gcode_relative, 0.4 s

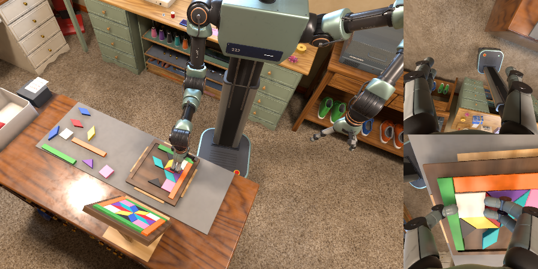R 487 -228 938, 0 0 -100, 96 -27 0, 42, tips 0 -30 130, 12 29 131, -12 29 131. L 411 362 1226, 0 0 -100, 0 -100 0, 126, tips 0 75 145, 12 -74 147, -12 -74 147. Base. Camera 1034 -94 2084, -54 -5 -84, -18 98 6

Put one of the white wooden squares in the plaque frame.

T1 G91 G1 X-0.4 Y-0.7 Z-2.0 A0.0 B0.0 C0.0 S42.4
T1 M100 (thumb) 0.0 -5.9 1.8
T1 M100 (index) 0.0 3.0 -0.1
T1 M100 (middle) 0.0 2.8 0.0
